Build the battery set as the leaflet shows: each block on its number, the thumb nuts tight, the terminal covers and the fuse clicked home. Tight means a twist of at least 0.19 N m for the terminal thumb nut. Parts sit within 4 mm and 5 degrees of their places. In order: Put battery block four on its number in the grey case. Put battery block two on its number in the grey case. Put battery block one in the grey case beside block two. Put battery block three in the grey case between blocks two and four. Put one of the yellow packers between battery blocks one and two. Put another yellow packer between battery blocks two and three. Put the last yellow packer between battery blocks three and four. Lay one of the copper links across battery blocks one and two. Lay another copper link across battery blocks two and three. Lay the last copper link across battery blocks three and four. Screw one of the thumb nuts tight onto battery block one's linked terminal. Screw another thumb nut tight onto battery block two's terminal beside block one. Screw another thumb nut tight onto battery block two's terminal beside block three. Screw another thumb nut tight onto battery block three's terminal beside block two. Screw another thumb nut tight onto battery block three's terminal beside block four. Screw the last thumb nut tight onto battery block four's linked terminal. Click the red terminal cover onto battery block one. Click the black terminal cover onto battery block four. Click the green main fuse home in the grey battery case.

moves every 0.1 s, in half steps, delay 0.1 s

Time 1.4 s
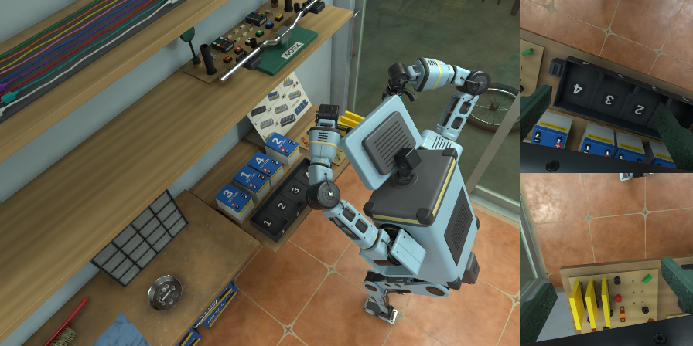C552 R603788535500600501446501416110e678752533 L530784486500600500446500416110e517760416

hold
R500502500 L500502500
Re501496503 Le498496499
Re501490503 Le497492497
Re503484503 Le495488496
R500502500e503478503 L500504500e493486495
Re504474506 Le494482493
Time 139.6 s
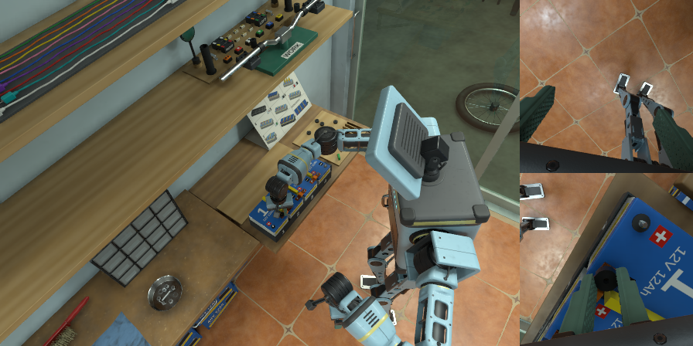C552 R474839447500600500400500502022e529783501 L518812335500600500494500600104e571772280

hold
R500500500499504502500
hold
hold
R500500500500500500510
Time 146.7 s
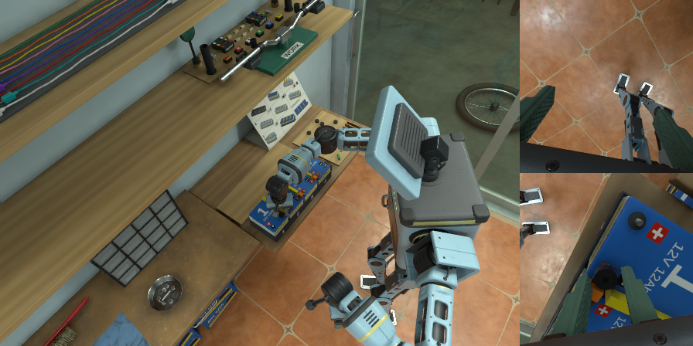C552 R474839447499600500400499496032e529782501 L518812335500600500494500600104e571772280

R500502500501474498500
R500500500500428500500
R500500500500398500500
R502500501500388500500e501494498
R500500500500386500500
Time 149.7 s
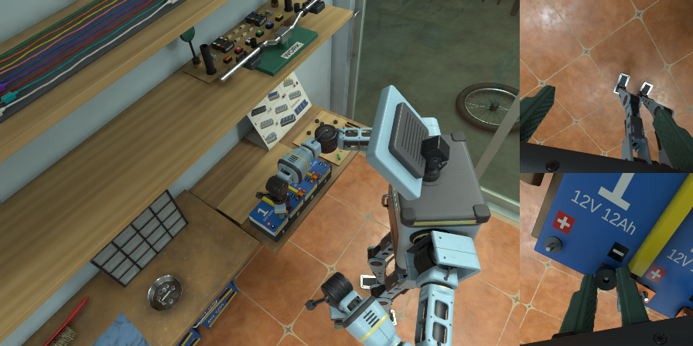C552 R474839447499600499496501600022e529781501 L518812335500600500494500600104e571772280

R499500502501606498500e498496499
R499500502500618500500
R499500502500618500500
R499500502500618500500
R499500502500616500500e500496500
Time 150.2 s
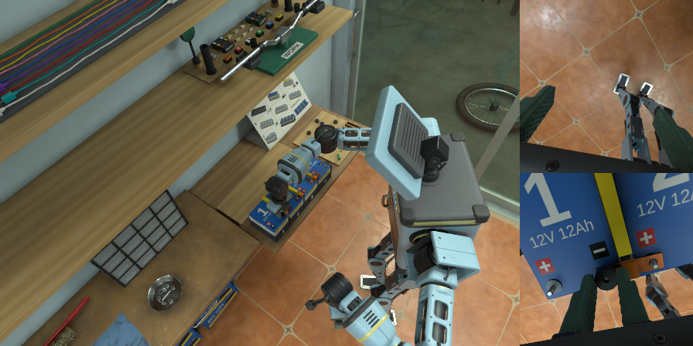C552 R474839447500600500578500563022e529781501 L518812335500600500494500600104e571772280

R499500502500618500500
R499500502500618500500
R499500502498620499500e502500501
R499500502498620499500
R499500502500618500500
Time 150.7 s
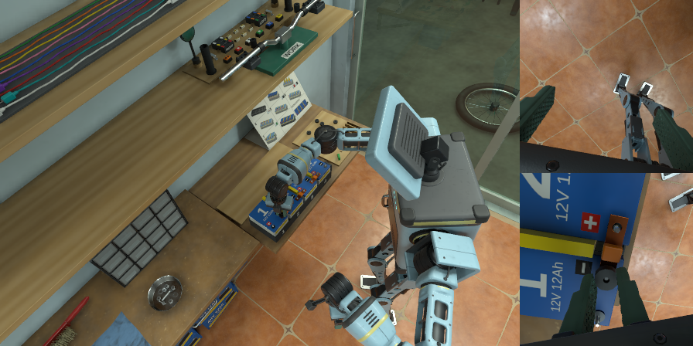C552 R474839447500600500595500470022e529781501 L518812335500600500494500600104e571772280

R499500502500618500500
R500500500500618500500e499498502
R500500500500618500500
R500498500498620499500
R500498500498618499500e502500501
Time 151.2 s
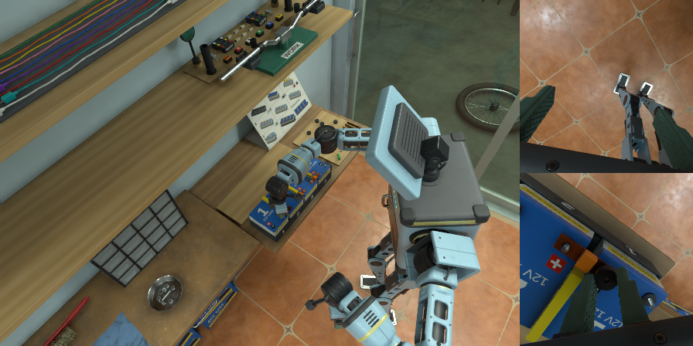C552 R474839447500600500503500400022e529782501 L518812335500600500494500600104e571772280

R500498500500618500500
R500498500500620500500
R500498500498618499500e500500504
R500498500498590499500
R500498500500544500500
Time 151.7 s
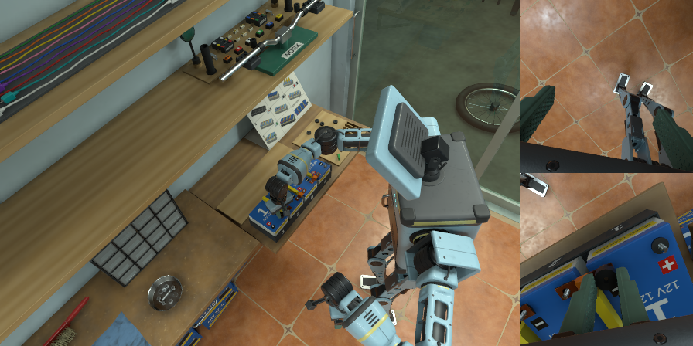C552 R474839447500600500411500453022e529782501 L518812335500600500494500600104e571772280

hold
hold
R500498500500524500500
R500498500500542500500
R500498500500530500500
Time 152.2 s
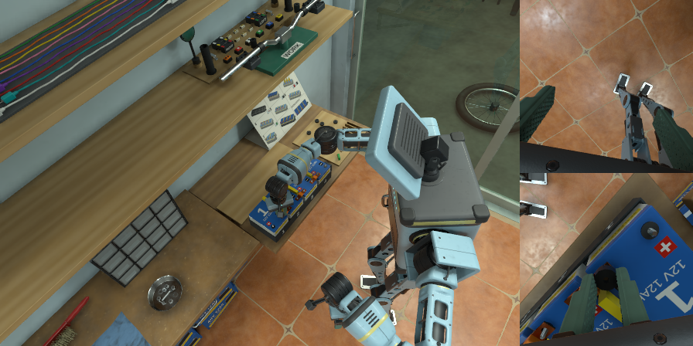C552 R474839447500600500403500477022e529782501 L518812335500600500494500600104e571772280

R500498500500512500500
hold
hold
R500498500499504502510
R500498500500504500508
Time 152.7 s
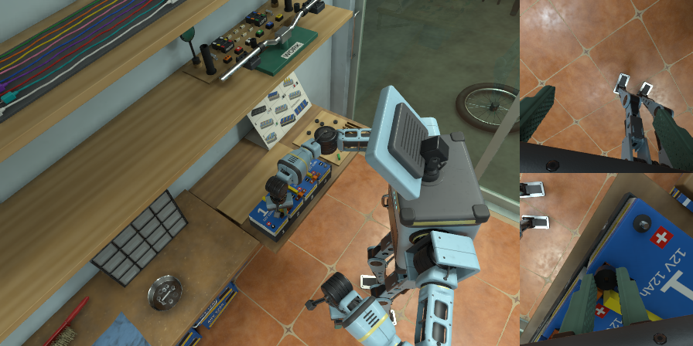C552 R474839447500600500401500489022e529783501 L518812335500600500494500600104e571772280

R500498500500502500500
hold
hold
hold
R501490503500500500500
R503468508500496500500
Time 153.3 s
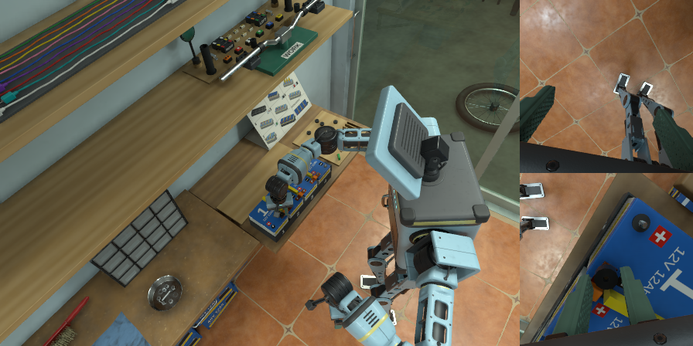C552 R474839447500600500401500490030e529782501 L518812335500600500494500600104e571772280

R509460532500484500506
R519470566500466500500e519482566
R527486593500452500500e529488589
R528496600500448500500e535496590
R530500601501446498500e540500587
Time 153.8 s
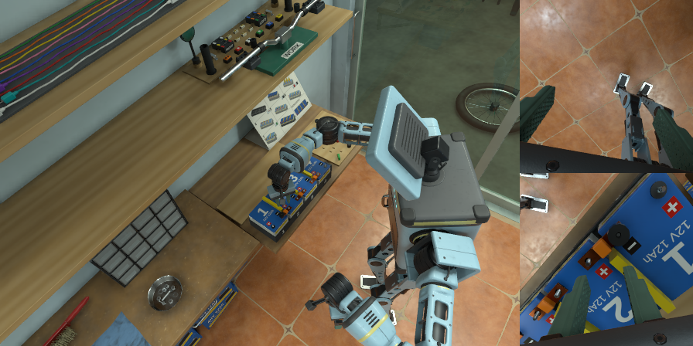C552 R478831460499600500405499467036e533778514 L518812335500600500494500600104e571772280

R528498600500446500500e544500583
R528500600500446500500e548500578
R528500600500446500500
R528500600501446498500
R528500600501446498500
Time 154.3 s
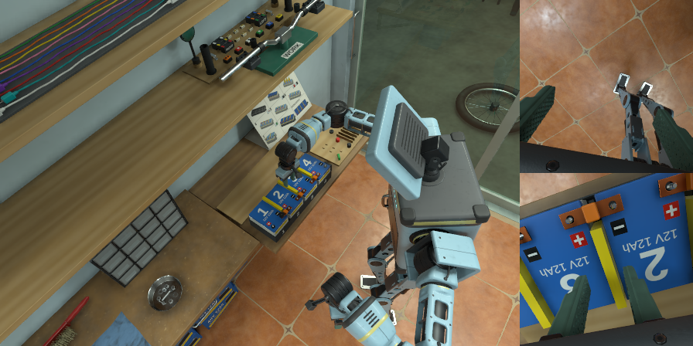C552 R486831487499600499433499425036e546779537 L518812335500600500494500600104e571772280

R529500598500448500500
R528500600500448500500
R527500599502446501500e558492547
R527500599502446501500
R527500597500446500500
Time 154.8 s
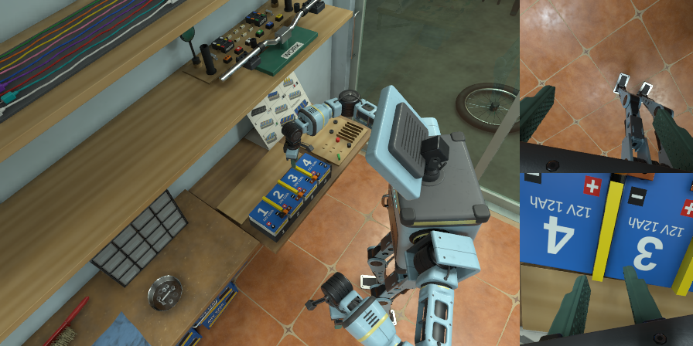C552 R494831515500600500478500402036e562779552 L518812335500600500494500600104e571772280

R529500598500446500500
R528500600500446500500
R528500600500446500500
R528502600502446501500
R527506599502446501500e543494517
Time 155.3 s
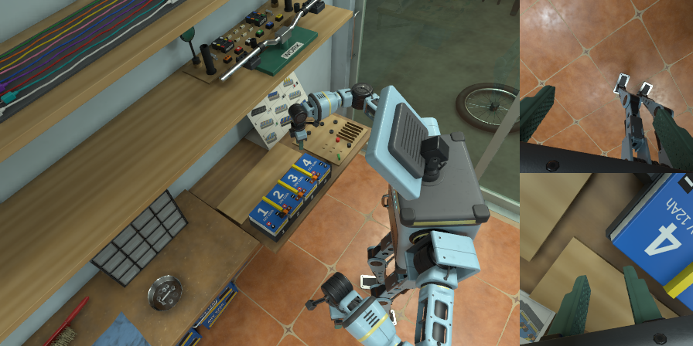C552 R503831543500600499529499404036e577779561 L518812335500600500494500600104e571772280

R527512597500448500500
R527520597500448500500
R525530592502448501500
R525540592502450501500
R524552585502454501500
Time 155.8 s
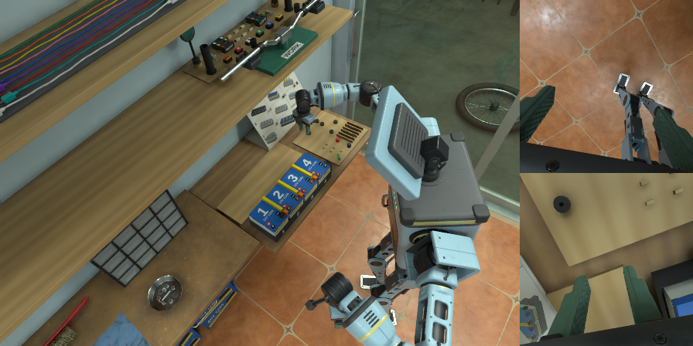C552 R510836569500600499571500430036e587779565 L518812335500600500494500600104e571772280

R522560580502458501500
R517558565502464501500
R512548546500474500500
R507530526500484500500
R504512512
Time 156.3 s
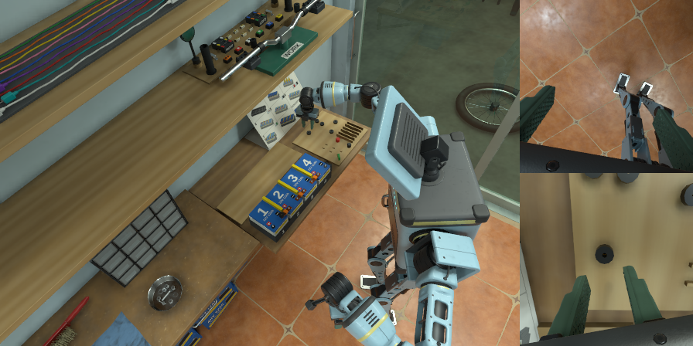C552 R516850589500600499591499459036e588783565 L518812335500600500494500600104e571772280

hold
hold
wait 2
R498502499
hold
hold
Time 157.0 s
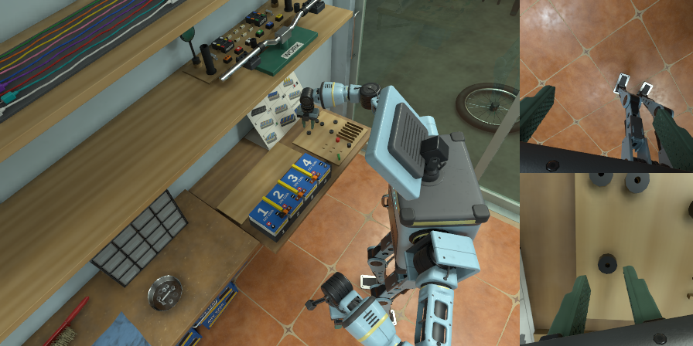C552 R517852590500600500592500461036e587784564 L518812335500600500494500600104e571772280

hold
R503500499500474500500
R503504499499450502500
R501520498499440502500e498498499
R501538498502442501500
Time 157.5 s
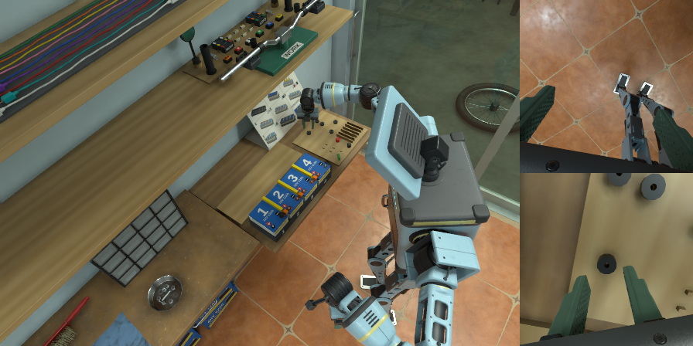C552 R517853590500600499599500485036e588784565 L518812335500600500494500600104e571772280

R499544497502462501500
R500544500
R500526500500498500500
R500508500500500500464
hold
